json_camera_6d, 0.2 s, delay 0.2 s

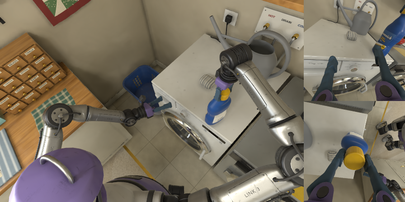R 293 -33 695, 18 47 86, -78 60 -17, 47. L 69 5 910, 89 -38 25, 37 30 -88, 98. Camera 1746, -18 -48 -86
{"right": {"position": [0.293, -0.033, 0.695], "rotation": [0.598, 0.640, -0.482, -0.780, 0.604, -0.165], "gripper": 0.047}, "left": {"position": [0.069, 0.005, 0.910], "rotation": [-0.262, -0.875, -0.407, 0.370, 0.299, -0.880], "gripper": 0.098}}

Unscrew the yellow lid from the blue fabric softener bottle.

{"right": {"position": [0.297, -0.026, 0.702], "rotation": [0.760, 0.492, -0.424, -0.625, 0.732, -0.271], "gripper": 0.038}, "left": {"position": [0.041, 0.023, 0.988], "rotation": [-0.495, -0.868, -0.042, 0.229, -0.084, -0.970], "gripper": 0.075}}
